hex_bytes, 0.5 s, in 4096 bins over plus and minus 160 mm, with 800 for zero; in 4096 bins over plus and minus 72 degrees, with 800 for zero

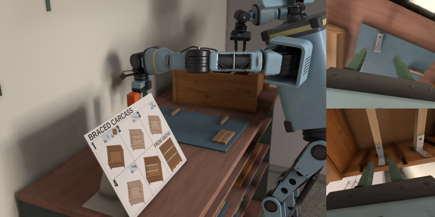R 439 531 2251, 2 100 5, -92 0 39, 34. L -112 633 1691, 0 100 0, 34 0 94, 66. Base. Camera 750, -1 36 93, 100 2 0

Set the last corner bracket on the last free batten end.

800800800800800800B0179C7BB9E08018017E5B26800800800
